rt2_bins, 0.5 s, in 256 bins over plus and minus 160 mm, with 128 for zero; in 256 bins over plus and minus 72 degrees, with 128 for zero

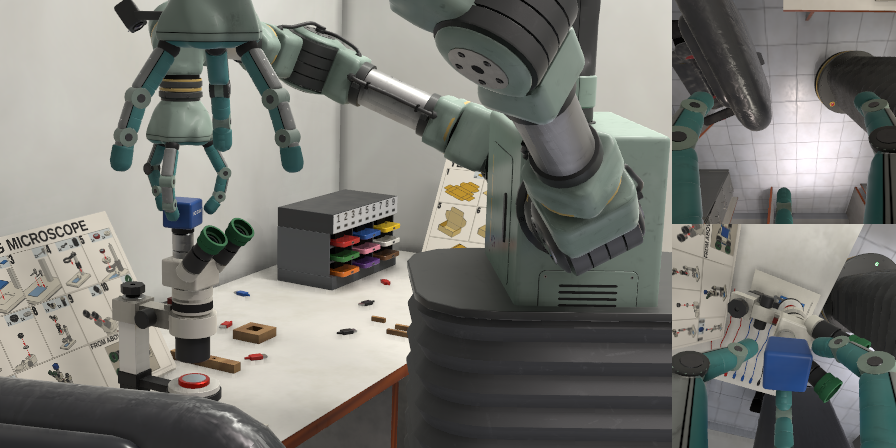R 534 -120 348, 1 0 -100, -77 64 -1, 60, tips 0 -37 146, 34 20 146, -32 18 146. L 426 421 505, -1 0 -100, 0 -100 0, 142, tips 0 82 147, 71 -41 147, -71 -41 147. Base. Camera 317 1349 638, 0 -98 -21, -100 0 2

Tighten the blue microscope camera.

0 128 128 128 128 128 128 197 128 135 127 120 123 126 137 123 126 128 128 128 128 128 128 0 128 128 128 128 128 128 128 128 128 128 128 128
